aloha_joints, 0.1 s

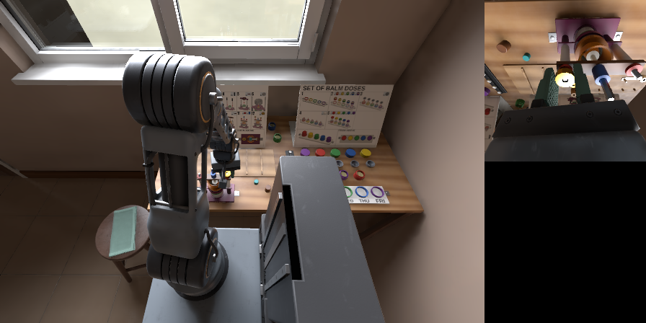R joints 99 20 134 0 26 160, 7 -318 899, 0 0 -100, 98 18 0, 27. Torso joints 529. Base. Head -89 54. Camera -59 94 1547, 1 -58 -81, -100 -2 0
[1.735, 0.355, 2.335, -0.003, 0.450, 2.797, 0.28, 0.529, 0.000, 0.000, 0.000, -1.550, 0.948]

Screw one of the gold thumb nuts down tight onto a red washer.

[1.735, 0.355, 2.335, -0.003, 0.451, 2.859, 0.44, 0.529, 0.000, 0.000, 0.000, -1.549, 0.948]
